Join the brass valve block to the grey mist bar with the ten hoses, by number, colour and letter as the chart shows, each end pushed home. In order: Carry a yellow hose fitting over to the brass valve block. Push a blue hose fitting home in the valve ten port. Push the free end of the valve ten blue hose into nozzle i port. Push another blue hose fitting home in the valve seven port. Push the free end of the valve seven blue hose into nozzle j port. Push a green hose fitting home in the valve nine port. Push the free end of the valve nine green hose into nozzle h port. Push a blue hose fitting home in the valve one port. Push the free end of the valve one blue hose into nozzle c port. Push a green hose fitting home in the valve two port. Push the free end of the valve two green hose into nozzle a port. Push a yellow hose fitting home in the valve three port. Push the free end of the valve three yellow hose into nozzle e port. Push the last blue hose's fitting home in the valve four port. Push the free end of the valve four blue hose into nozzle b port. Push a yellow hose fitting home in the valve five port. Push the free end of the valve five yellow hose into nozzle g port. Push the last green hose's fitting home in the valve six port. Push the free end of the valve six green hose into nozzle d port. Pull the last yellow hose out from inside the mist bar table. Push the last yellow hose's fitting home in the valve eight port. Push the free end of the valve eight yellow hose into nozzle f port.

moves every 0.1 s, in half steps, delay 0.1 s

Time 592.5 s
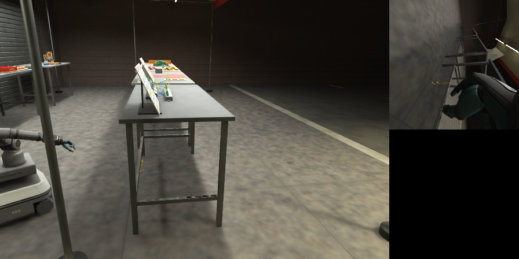C518 R273690685560579511503485599014t512521604i512557605m506536562e183634610

B555525485
B560527483
B563529482
B566530482
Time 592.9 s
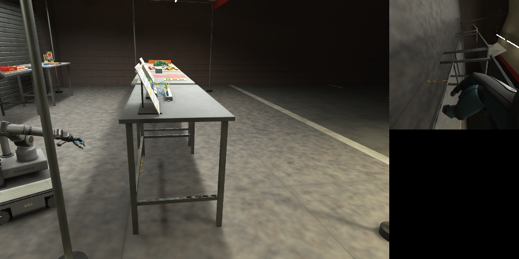C518 R285690703561579508507485599014t512521604i512557605m506536562e192634631

B568531481
B570532481
B571533480
B571533480
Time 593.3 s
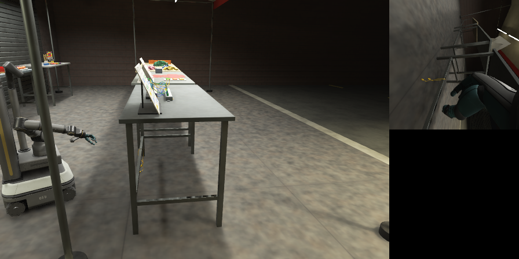C518 R301690723561579505512485598014t512521604i512557605m506536562e203634656

B570532480
B569531481
B567530482
B564529483
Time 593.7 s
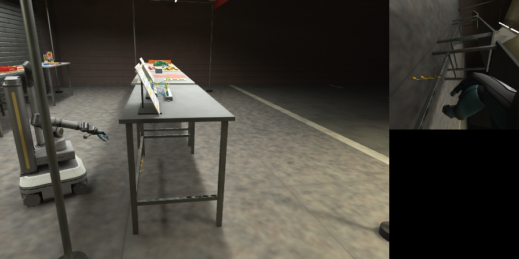C518 R318690743561579501518485597014t512521604i512557605m506536562e217634682

B560528483
B556526484
B551524486
B546522487
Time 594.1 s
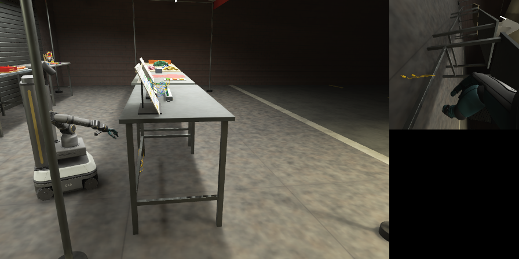C518 R333690760561579498522485596014t512521604i512557605m506536562e230634704

B541519489
B535516490
B528513492
B520510494
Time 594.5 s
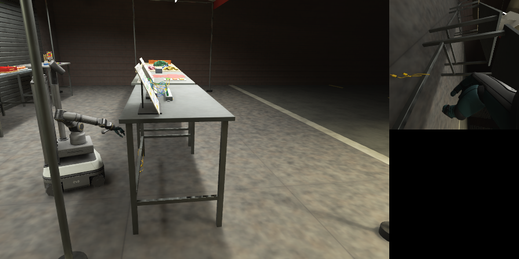C518 R342690770561579497525485596014t512521604i512557605m506536562e239634719

B513506497
B506503498
hold
hold
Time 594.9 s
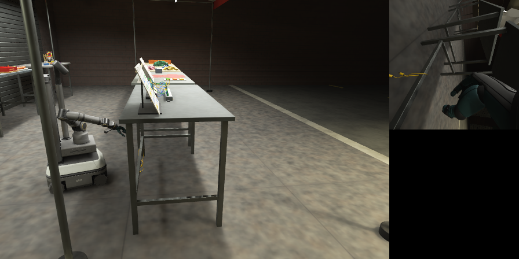C518 R346690774561579496526485595014t512521604i512557605m506536562e243634724

hold
R501518513499498497500t500501500i500497500
R501538527498496496500t500502500
R501570547496490488500t501507499i501492498m500500499
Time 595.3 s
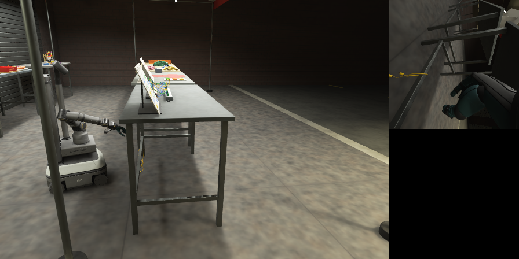C518 R346691774562579496526485595013t512521604i512556606m506536562e243634724

R503594563494484481500t500501500i500498500m499500500
R500610573491478474500t501505499i501494499
R501618579489474470500t500500501i500503501m500500501
R499620582487472469500
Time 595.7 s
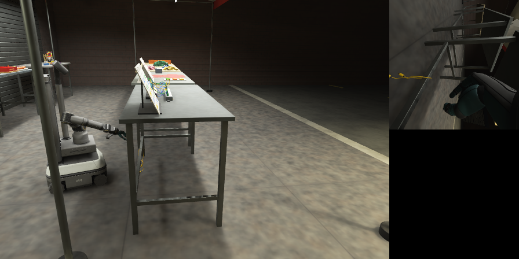C518 R347703782568574498518485597007t513525604i513552605m505536562e250639721

R499622582488472468500
R499622582488472468500t500499500
R500624580488472468500
R504624576487472469500e567644502
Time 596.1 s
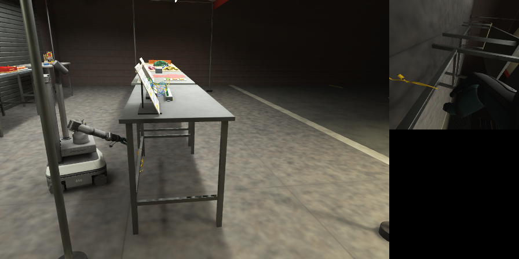C518 R348723795580559506499490600008t513524605i513554606m505537563e263654718

R510626570489472470500e548660511
R519626557489476473500e520674516
R527624545492480477500e495684528
R530606530493486485500
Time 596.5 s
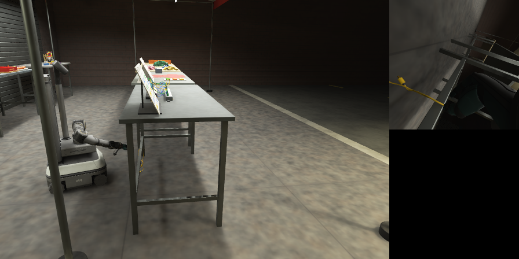C518 R350741806587546515484497599009t513524605i513554606m505537563e272677718

R529586518496492492500
R523558509
R517538504
R509522501
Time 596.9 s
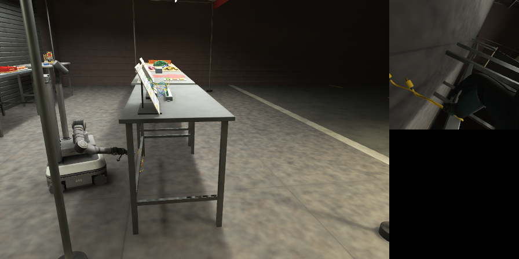C518 R354753809589542519479500598009t513524605i513554606m505537563e268701724

hold
hold
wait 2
R508502503
R515506503e508508510
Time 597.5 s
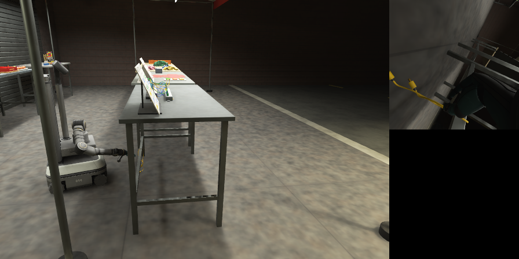C518 R355756809589542518479500598009t513524605i513554606m505537563e267705726

R527510507e519508515
R534514507e529506518
R538516509e535502519
R536516508e535498517
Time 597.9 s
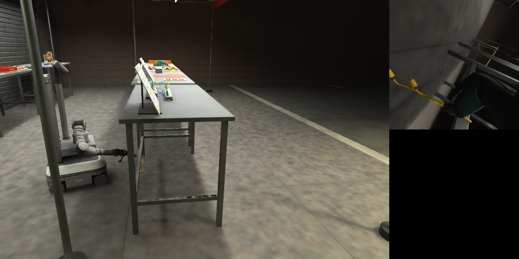C518 R358758810589542519479500598009t513524605i513554606m505537563e269706728

R528514505e529498515
R522510503e521498512
Re513498506
hold
